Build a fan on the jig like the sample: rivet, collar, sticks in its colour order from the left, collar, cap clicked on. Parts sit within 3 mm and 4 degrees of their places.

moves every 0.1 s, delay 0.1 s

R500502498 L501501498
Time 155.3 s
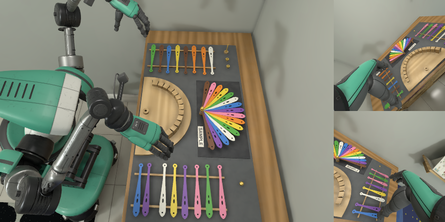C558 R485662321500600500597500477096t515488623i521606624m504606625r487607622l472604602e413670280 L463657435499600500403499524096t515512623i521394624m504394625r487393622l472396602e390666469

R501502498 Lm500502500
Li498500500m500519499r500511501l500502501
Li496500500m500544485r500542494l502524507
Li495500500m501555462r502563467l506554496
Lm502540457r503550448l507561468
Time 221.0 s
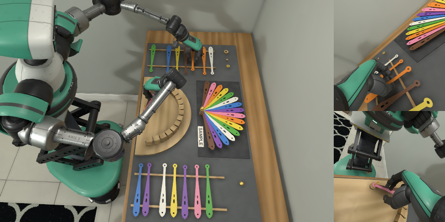C558 R484717395502600501425501566020t515530624i523564625m507564625r490540566l479539560e450679320 L528725465500600500401500513007t515466624i524444626m506443625r490459561l478460555e429674510

R510500459500534501500 L462467452500511500500
R510500460500535500500 L460480451500512500500
R510501460500535500500 L460492450500513501500e499495501
R510500460500534500500 L460497450500513501500e503495498
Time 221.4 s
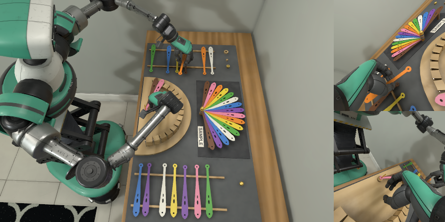C558 R489717378501600501465500594020t515530624i523564625m507564625r490540566l479539560e440681300 L512715445501600500404501529007t515466624i524444626m506443625r490459561l478460555e427671511

R510500459500534500500 L460500449500512501500
R510500460500534500500e469493466 L460501449500512501500
R510500460500534500500 L460500449500512501500
R511499460499534500500 L461500451500512501500
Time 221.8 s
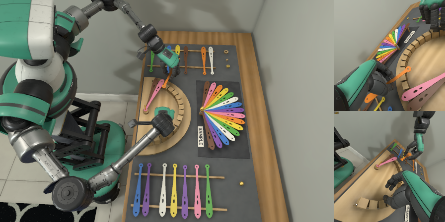C558 R493717361501600500513500599020t515529624i523564625m507564625r490540566l479539560e428679285 L496715424500600501411500545007t515466624i524444626m506443625r490459561l478460555e431670509

R511499459499534500500 L465500455499511500500
R511500459500535500500 L470500461499510500500e514498487
R510500460500535500500 L479500473500507500500
R510500460500534500500 L488500485500504500500
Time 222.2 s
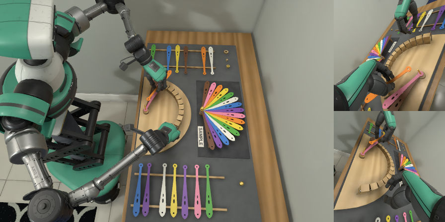C558 R497717344501600500558500581020t515529624i523564625m507564625r490540566l479539560e416676277 L484715408501600500418500557007t515466624i524444626m506443625r490459561l478460555e436669504

R511500460500534500500 L495500495
R511500460500535500500
R511502460499535500500
R510506460499534500500
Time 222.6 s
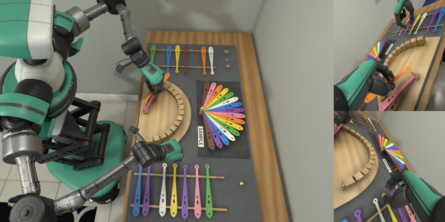C558 R502718327500600500589500545020t515529624i523564625m507564625r490540566l479539560e408675273 L483715407501600500418500558007t515466624i524444626m506443625r490459561l478460555e437670503

R510518461500532500500 L500500500
R509528465500530500500 Lt499494498
R507530474500523500500
R504524484499514500500e501501500
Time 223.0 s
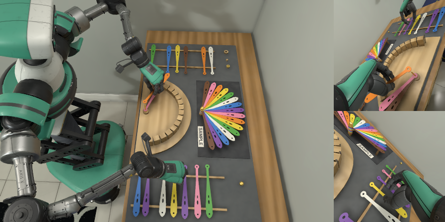C558 R505727313500600501600500506020t515529624i523564625m507564625r490540566l479539560e405676272 L483716407500600500418500558007t514466624i524444626m506443625r490459561l478460555e437670503

R502514493499507500500
hold
hold
hold
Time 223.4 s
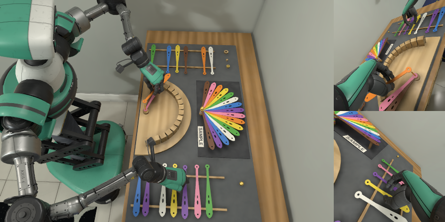C558 R506730311500600500600500499020t515529624i523564625m507564625r490540566l479539560e406676272 L483715407501600500418500558007t514466624i524444626m506443625r490459561l478460555e437670503

Lt501494499
hold
hold
L500501500499500501500
L500503500
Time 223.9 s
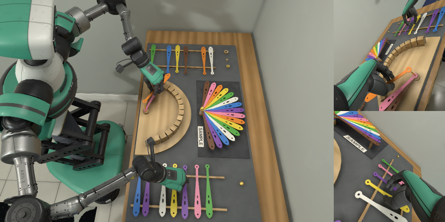C558 R506730311500600500600500500020t515529624i523564625m507564625r490540566l479539560e406676272 L483716407500600500418500558007t514466624i524444626m506443625r490459561l478460555e437670503

L500507500498501502500
L499511500497501502500
L500513500
L500513500
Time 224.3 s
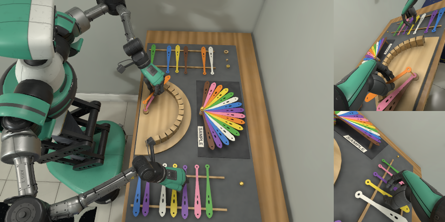C558 R506730312500600500600500500020t515529624i523564625m507564625r490540566l479539560e406676272 L482719407498600497419500558007t514466624i524444626m506443625r490459561l478460555e436672504

L500511500
L499507500
L500503500
L500501500
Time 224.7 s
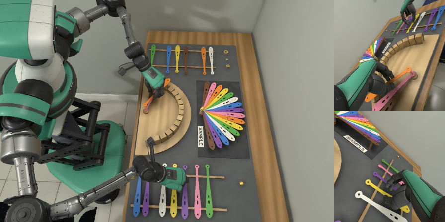C558 R506730312500600500600500500020t515529624i523564625m507564625r490540566l479539560e406676272 L482723407498600497419500558007t514466624i524444626m506443625r490459561l478460555e436674504

hold
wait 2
R500500500 L499501500
R500502500 L499503500
R500506500 L499507500
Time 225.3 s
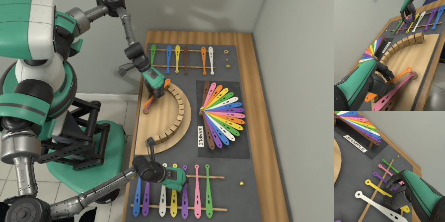C558 R506730311500600500600500500020t515529624i523564625m507564625r490540566l479539560e406676272 L482723407498600497419500558007t514466624i524444626m506443625r490459561l478460555e436674504

R500509500 L500511500501500500500
R500511500 L500512500e501501499
R500512500 L500511500t501495499i500502499m500503499
R500509500 L500507500t500498500i500501500m500501500
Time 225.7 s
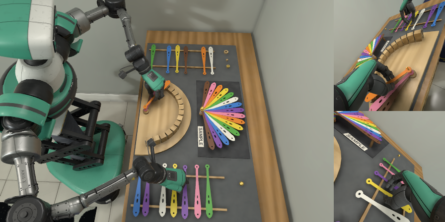C558 R506734311500600500600500500020t515529624i523564625m507564625r490540566l479539560e406677273 L482728407498600498419500558007t514466625i524444626m506443626r490459561l478460555e436675504

R500505500t500501500i500498500m500497500 L499504500t500501500i500499500m500499500
Rt500504500i500496500m500495500 Lt500501500i500499500m500499500
Lt500502500i500498500m500498500
Ri500495500m500495500 Lt500503500i500497500m500497500
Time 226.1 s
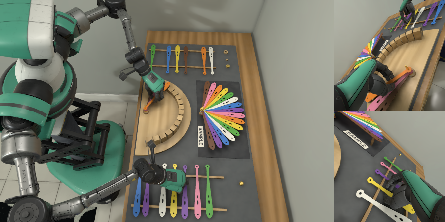C558 R506736311500600500600500500015t515532624i524563625m507561625r490540566l479539560e406678273 L482729407498600497419500558010t514467625i524443626m507442626r490459561l478460555e436675504

R499502500t500503500i500495500m500495500 Lt500506500i500493500m500494500r500500501l500500501
Ri500494500m500495500 Lr500500502l500500502
Rt499499500i500493499m500499500 Lt501503500l501501503
Ri500492499 Lt501499500r500500502l501501503
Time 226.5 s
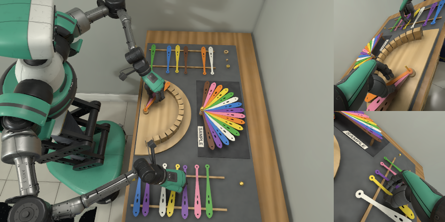C558 R507736311501600500600499500010t516534624i524560626m507557626r490540566l479539560e406678273 L482729407498600497419500558021t514473625i524436626m507436626r490459562l478460557e436675504

Ri499492499 Lr500500502
Rt500503500i499497499m499498499 Lr500500502
Rt501506499i499497498m499497499r500500498l500500498 Lm500500499r500500502l500500501
Rr500500497
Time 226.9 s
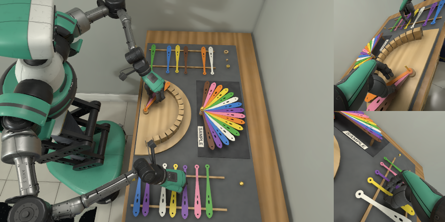C558 R507736312501600500600499500009t515532624i524557627m506557625r491540566l479539560e406678273 L482729407498600497419500558021t515472625i524436626m507435626r490459565l479461559e436675504

Ri499495498m500497499l500500497 L500499500
Rr500500497 L500493502
R499501500l500501498 L500487506500499499500
R498499500t500504499r499501498 L499485518500496499500
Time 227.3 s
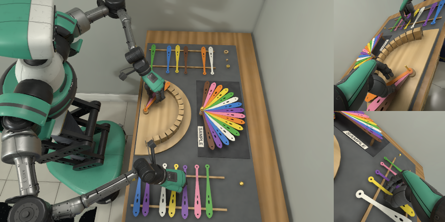C558 R507736312500600500600500500008t515534624i524557626m506556625r491540562l478539556e406678273 L482728407498600497419500558021t515471625i524436626m507436625r490459566l479461560e435674504

R498493501500499500500 L497488531500492500500
R498479507500495500500 L496493547501489500500
R497464515500489500500i499498500m500497499 L495497557501487500500
R494456527500480500500 L494499562501485500500
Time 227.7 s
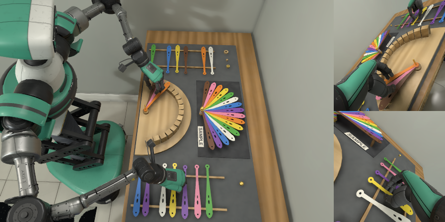C558 R506731313500600500600500504008t515533624i524555625m506556625r490541561l478540555e406676272 L481724422499600498412500548021t515471625i524436626m507436625r490459566l479461560e422673515

R491457537500473500500 L494500563501485500500
R490468544500468501500 L495500563501485500500
R490480547501466501500 L495501563501485500500
R490491548501465501500 L495504563501485500500
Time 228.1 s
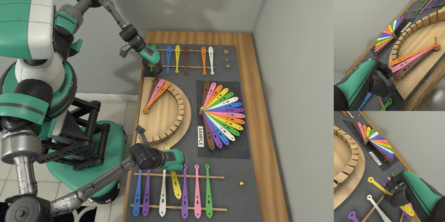C558 R502716329500600499591500541008t515533624i523556626m506556626r490541561l478540555e410674274 L479723447500600498404500528021t515471625i524436626m507436625r490459566l479461560e400672523

R489497547501465500500 L495509560501486500500
R489500547500466500500e524502513 L496516550501488500500
R489500547500466500500e527502516 L497521537501491500500
R490500547501465500500e530504520 L499517521501495500500
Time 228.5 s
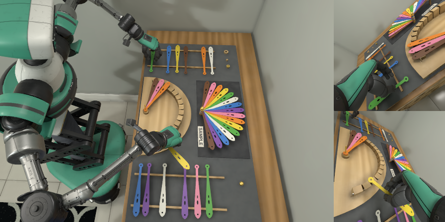C558 R498714348500600499561500579008t515533624i523556626m506556626r490541561l478540555e420675279 L477728470500600499401500510021t515471625i524436626m507436625r490459566l479461560e384670525

R490501547501465501500e531507523 L500509509e496504500
R490500546500466501500e533506527 L500502502
R490500546500466500500e533506531 L500500500
R490499547501466500500e533505536
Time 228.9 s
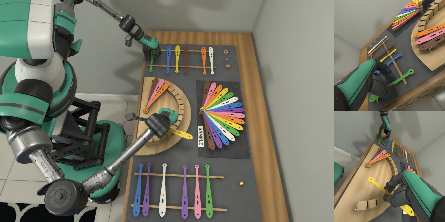C558 R494715367500600499517501599008t515533624i523556626m506556626r490541561l478540555e433678290 L477732474500600500400500507021t515471625i524436626m507436625r490459566l479461560e383671525

R490499547501466500500e533503540
R489500547500466500500e532502545
R490500546500466500500e529501549
R490499546500466500500
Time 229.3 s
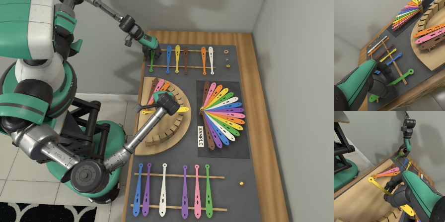C558 R489715387500600500468500595008t515533624i523556626m506556626r490541561l478540555e446679308 L477732474500600500400500507021t515471625i524436626m507436625r490459566l479461560e383671525

R490500544500468500500
R492500536500474500500
R494499526501481500500
R497499514501489500500
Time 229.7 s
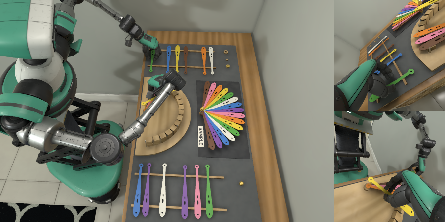C558 R486715403500600500433500574008t515533624i523556626m506556626r490541561l478540555e452679327 L477732474500600500400500507021t515471625i524436626m507436625r490459566l479461560e383671525

R499500506
R500500501500499499500
hold
hold
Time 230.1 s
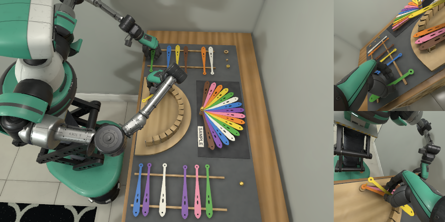C558 R485715406500600500428500569008t515533624i523556626m506556626r490541561l478540555e453678329 L477732474500600500400500507021t515471625i524436626m507436625r490459566l479461560e383671525

R500500499499499501500
R500501499499498501500
R499504499499496501500
R499508499499495501500
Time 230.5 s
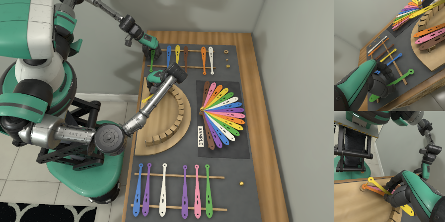C558 R485715406500600499426500568008t515533624i523556626m506556626r490541561l478540555e453678331 L477732474500600500400500507021t515471625i524436626m507436625r490459566l479461560e383671525

R499511499499496501500
R500513500499498501500
R500511500
R500508500
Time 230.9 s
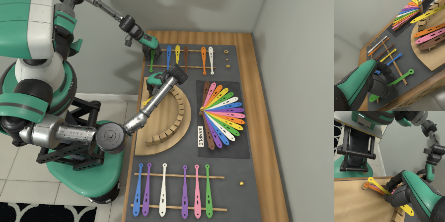C558 R485720406498600498423500564008t515533624i523556626m506556626r490541561l478540555e453681333 L477732474500600500400500507021t515471625i524436626m507436625r490459566l479461560e383671525

R500504500
hold
Rt499505499i500498499l501500499
hold
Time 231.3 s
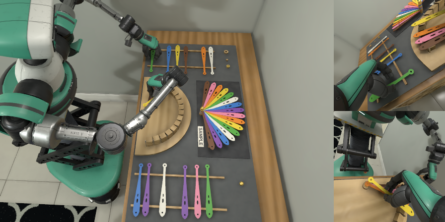C558 R485721406498600498423500564008t515533624i523556626m506556626r490541561l478540555e453681332 L477732474500600500400500507021t515471625i524436626m507436625r490459566l479461560e383671525

hold
R499501500 L500501500
R499504500e500498498 L500502500
R500508500 L499506500
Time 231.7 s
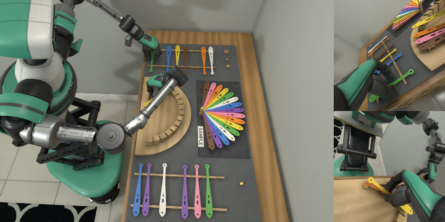C558 R485722406498600498423500564008t514533625i524556626m506556626r490541561l479540555e453681332 L477732474500600500400500507021t515471625i524436626m507436625r490459566l479461560e384671525

R500510500 L499510500
R500511500 L500512500
R500511500t501504499 L500512500
R500507500t500501500i500499500m500499500 L500508500
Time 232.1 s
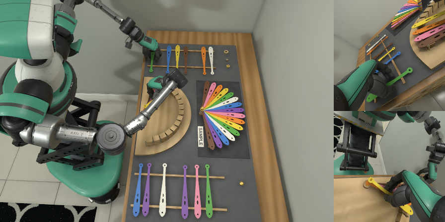C558 R485726406498600498423500564008t514533625i524556626m506556626r490541561l479540555e453682332 L477736474500600500400500508021t515471625i524436626m507436625r490459566l479461560e384671525

R499503500t500499500i500501500m500501500 L500504500t500496499i500505499m500502500
Rt500499500i500501500m500502500 L500502500t500493499i500507499m500504500
Rt500498500i500502500m500502500 Lm500504501
Rt500497500i500503500m500503500 Lt500494500i500504500m500504500
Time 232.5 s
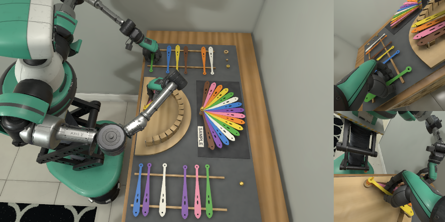C558 R485727406498600498423500564011t514532625i524557626m506557626r490541561l479540555e452683332 L477737474500600500400500507016t515471625i524441625m507438625r490459566l479461560e385671525

Rt500495500i500507500m500507500r500500501l500500501 Lt500494500i500504501m500505500
Rt500498500r500500502l500500502 Lt500493499i500504500m500506499
Rt501500500r500499503 L501503500t500491499i499506500m500505500
Rr500499503l500500502 Lt501490499m500505500
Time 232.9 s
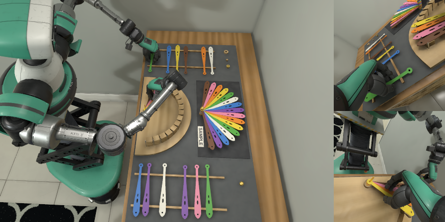C558 R485727406498600498423500564021t514528625i524563626m506564626r490541562l478540556e452683332 L476737474500600500400500507010t514470626i524446626m507444625r490459566l479461560e385671525

Rr500500502 Lt501493499i499501500m499500500
R501501500r500500502l500500502 Lt501490497i499502499m499501499r500500499l500500499
Lr500500497l501500497
Lt501487497i500504499m500504499
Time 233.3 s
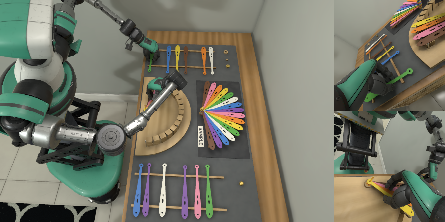C558 R485727405498600498423500564021t515529625i524564626m506565626r490540565l478540558e452683332 L476737473500600500400500507008t514469626i523447626m506445625r490459565l478461559e385671525

R501498500500501500500l501499501 Lr500500497
R501491499 Lr500499498l500499498
R501482496500504500500 L501502501
R502476487500510500500 L501499500
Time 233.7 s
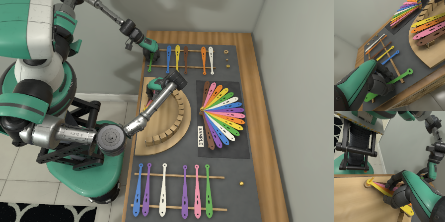C558 R485725405498600498424500565021t515529625i524564626m506565626r490540566l479539559e452682331 L476737473500600500400500507007t514469626i524448626m506446626r490459562l479460556e385671525

R504476476500518499500 L501493498
R504483465500526499500e487494449 L502478490500504500500
R504492458501531500500e480497442 L503464478500508500500
R504498454501534500500 L504456461500514500500
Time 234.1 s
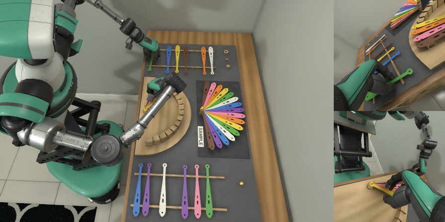C558 R487717395499600498445501584021t515529625i524564626m506565626r490540566l479539559e448680312 L477732471500600500401500511006t514467626i524447626m506445626r490459561l479460555e386671525

R504500454500534500500 L506457448500519500500
R505500454500534500500 L508467441500522500500
R505501455500534500500 L509481438500523500500
R505500455500535500500 L509492437500523500500
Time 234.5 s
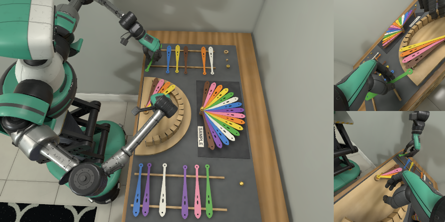C558 R489717376499600500491500600021t515529625i524564626m506565626r490540566l479539559e434680292 L480717450500600500407500537006t514467626i524447626m506445626r490459561l479460555e404671522

R505500455500535500500e461491464 L509497437500523500500t501490497i499505498m500505497r500500499e554497479
R505500454500534500500 L508499437500523500500
R505499454499534499500 L508499438500523499500
R504500455499534500500 L508501440499522499500
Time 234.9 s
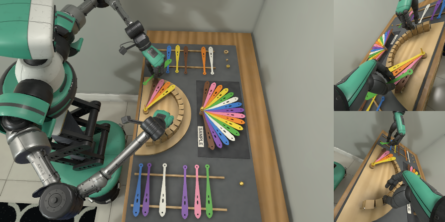C558 R491717357499600501539500592021t515529625i524564626m506565626r490540566l479539559e419677279 L484715424500600501424499565006t514468626i525447626m507445626r490459561l479460555e426670512

R505500455500534500500 L508500445499520500500e541500466
R505500455500535500500 L506500459499515500500
R505500455499535499500 L504500474499510499500
R505501456499534499500 L501500488
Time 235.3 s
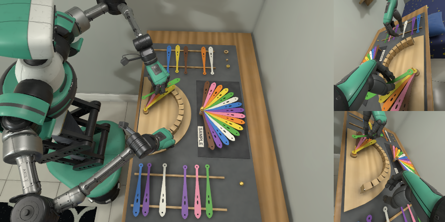C558 R493717338499600501578500563021t515529625i524564626m506565626r490540566l479539559e405674272 L487716404500600501443499582006t514468625i525448626m507445626r490459561l479460555e439671501

R505505456499534500500 L500499496500501500500
R505516456499533500500
R504527459499531500500
R503531468499525500500 Lt502490498m499505498
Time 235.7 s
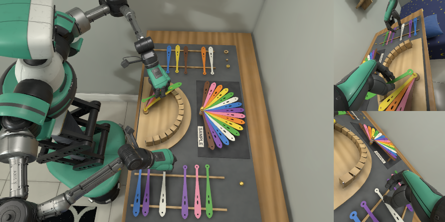C558 R495721320500600500598500521021t515529625i524564626m506565626r490540566l479539559e398674270 L487715402500600500445500583006t514468625i525448626m507445626r490459561l479460555e440671500

R502528479500517500500
R501517490500509500500
R501507496
hold
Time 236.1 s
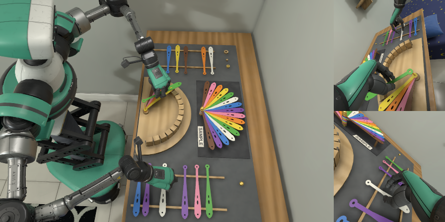C558 R496730312500600500600500499021t515529625i524564626m506565626r490540566l479539559e397675270 L487715402500600500444500583006t515468626i525448626m506445626r490459561l479460555e440671500

hold
hold
L500501500
L500502500499499501500
L500505500498497502500
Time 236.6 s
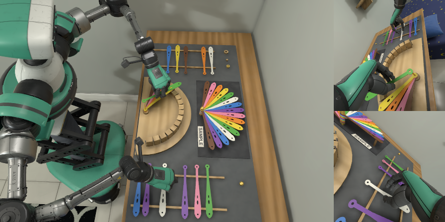C558 R496731312500600500600500500021t515529625i524564626m506565626r490540566l479539559e397675270 L487716402500600500444500583006t515468626i525448626m506445626r490459561l479460555e440671500

L500508499498496503500
L500512499
L500514499499499501500
L500512500
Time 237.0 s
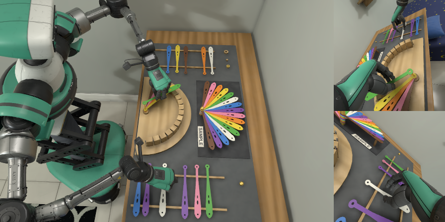C558 R496731312500600500600500500021t515529625i524564626m506565626r490540566l479539559e397675270 L487720402497600498441500581006t515468626i525448626m506445626r490459561l479460555e440673500

L500509500
hold
L500501500
hold
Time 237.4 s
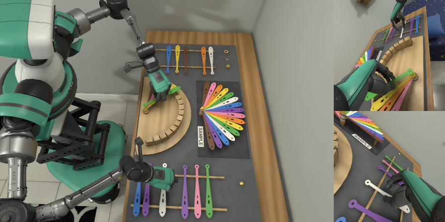C558 R496731312500600500600500500021t515529625i524564626m506565626r490540566l479539559e397675270 L487723402497600498441500581006t515468626i525447626m506445626r490459561l479460555e440674500

hold
R499501500 L499501500
R499502500 L499503500
R500506501 L500507500
R500509501 L500510500
R500512500 L500511500500499501500
